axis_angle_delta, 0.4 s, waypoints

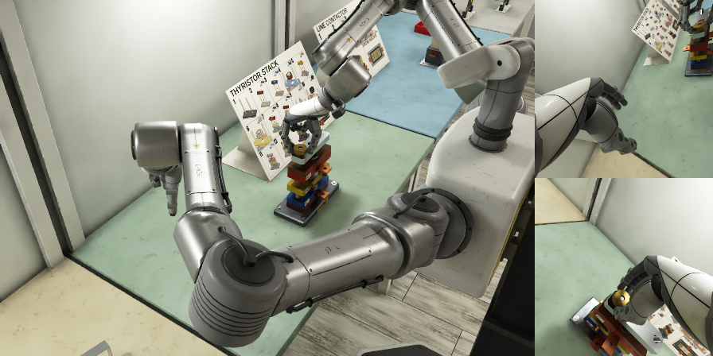R 492 -42 221, 0 1 -100, 96 28 0, 31, tips 14 25 134, 26 72 136, 7 72 136, -11 43 71. L 565 339 285, 0 0 -100, -76 65 0, 69, tips 12 -8 134, 26 -93 136, 7 -93 135, -11 -44 71. Base. Camera -80 903 987, 46 -64 -62, -81 -58 0

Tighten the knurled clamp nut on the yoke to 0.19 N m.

right position: -0.1 0.1 0.1; rotation: -0.01 0.00 -1.00 47.9; gripper: 1.1; thumb: 0.5 4.6 -2.0; index: -0.4 -2.6 -0.9; middle: -0.2 -2.2 -1.2; ring: 0.0 0.0 -0.5
left position: 0.0 0.0 0.0; rotation: -0.12 -0.85 0.51 0.5; gripper: 6.9; thumb: 0.0 0.0 0.0; index: 0.0 0.0 0.0; middle: 0.0 0.0 0.0; ring: 0.0 0.0 0.0
base: 0.0 0.0 0.0
